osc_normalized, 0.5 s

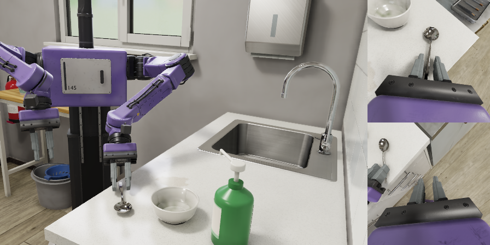R 638 -94 1018, 44 12 -89, 23 -97 -1, 23. L 678 105 935, 77 -2 -64, -3 -100 0, 27. Camera 1435 57 1348, -92 27 -29, 26 96 5

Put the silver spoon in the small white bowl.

[0.000, 0.000, 0.000, 0.000, 0.000, 0.000, 0.50, 0.002, 0.000, -0.002, 0.000, 0.000, 0.000, 0.43]
